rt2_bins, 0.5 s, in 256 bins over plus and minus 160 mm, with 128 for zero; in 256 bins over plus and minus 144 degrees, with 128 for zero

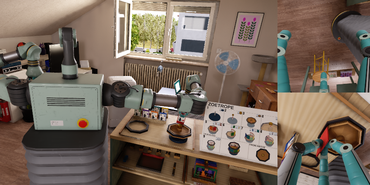R 304 -632 1026, 6 12 -99, -93 36 -1, 0, tips 0 -10 146, 5 4 146, -6 4 146. L 355 280 1162, 0 0 -100, 0 -100 0, 142, tips 0 82 147, 71 -41 147, -71 -41 147. Base. Camera -808 -203 1588, 93 -11 -34, -10 -99 6

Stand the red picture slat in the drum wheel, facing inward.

0 127 128 121 124 129 127 255 128 128 128 128 128 128 128 128 128 128 128 128 128 128 128 0 128 128 128 128 128 128 128 128 128 128 128 128
